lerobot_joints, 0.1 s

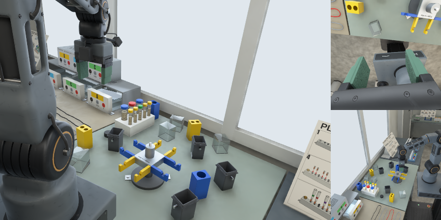R joints -20 -9 119 0 70 14, 357 107 349, -1 0 -100, 10 -100 0, 70. Torso joints 589. Base. Camera -191 -369 591, 83 35 -43, 43 -90 9
{"j1.pos": -19.7, "j2.pos": -8.8, "j3.pos": 118.8, "j4.pos": 0.0, "j5.pos": 70.4, "j6.pos": 14.1, "grip.pos": 74, "t1.pos": 589.3, "forward.pos": 0.0, "left.pos": 0.0, "turn_left.pos": 0.0}

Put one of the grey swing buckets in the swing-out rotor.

{"j1.pos": -18.6, "j2.pos": 0.2, "j3.pos": 119.5, "j4.pos": -0.2, "j5.pos": 60.2, "j6.pos": 10.6, "grip.pos": 74, "t1.pos": 589.2, "forward.pos": 0.0, "left.pos": 0.0, "turn_left.pos": 0.0}
